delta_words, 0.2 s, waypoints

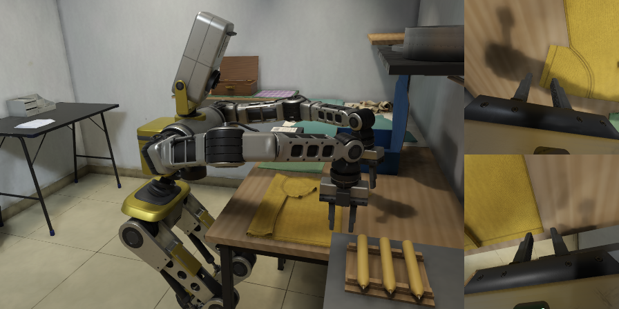R 257 489 789, 0 100 0, 95 0 -32, 35. L 406 490 1037, 13 99 -5, -66 12 74, 38. Base. Camera 1307, -1 34 94, 100 4 0

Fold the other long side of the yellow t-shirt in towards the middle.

R left 9 down 12 away 2 close 3 L left 3 down 12 away 10 tipaway 1 cw 1 tipleft 3
